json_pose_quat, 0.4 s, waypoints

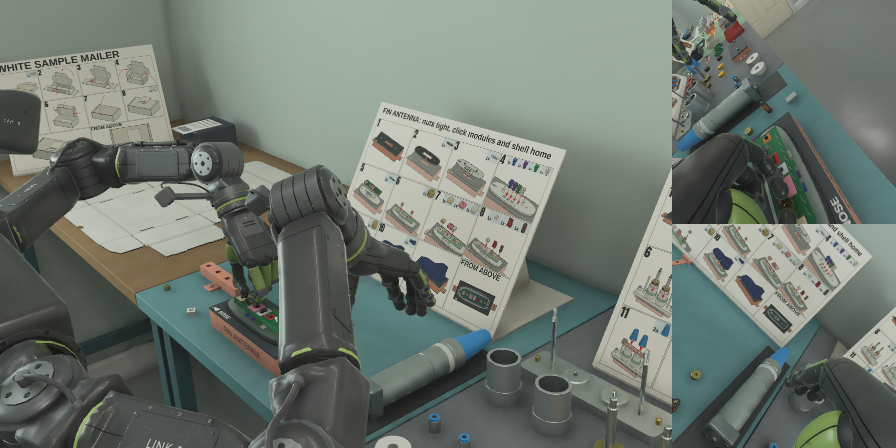R 410 -274 153, 0 1 -100, 98 18 1, 96, tips 15 -12 123, 21 106 124, 4 106 125, -13 107 122, -28 104 102. L 412 36 55, -3 1 -100, 2 100 1, 4, tips 18 -33 107, 19 -58 108, 7 -45 64, -10 -43 56, -22 -41 51. Base. Camera -93 -928 641, 53 75 -40, 80 -59 -6
{"right": {"position": [0.410, -0.274, 0.153], "rotation": [0.001, -0.641, -0.767, -0.004], "gripper": 0.096, "thumb": [0.015, -0.012, 0.123], "index": [0.021, 0.106, 0.124], "middle": [0.004, 0.106, 0.125], "ring": [-0.013, 0.107, 0.122], "little": [-0.028, 0.104, 0.102]}, "left": {"position": [0.412, 0.036, 0.055], "rotation": [0.014, -0.008, -1.000, -0.004], "gripper": 0.004, "thumb": [0.018, -0.033, 0.107], "index": [0.019, -0.058, 0.108], "middle": [0.007, -0.045, 0.064], "ring": [-0.010, -0.043, 0.056], "little": [-0.022, -0.041, 0.051]}, "base": [0.000, 0.000, 0.000]}

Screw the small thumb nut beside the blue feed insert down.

{"right": {"position": [0.410, -0.274, 0.152]}, "left": {"position": [0.409, 0.034, 0.055], "rotation": [0.014, -0.419, -0.908, 0.004], "gripper": 0.000, "thumb": [0.019, -0.041, 0.103], "index": [0.020, -0.050, 0.104], "ring": [-0.010, -0.043, 0.057]}}
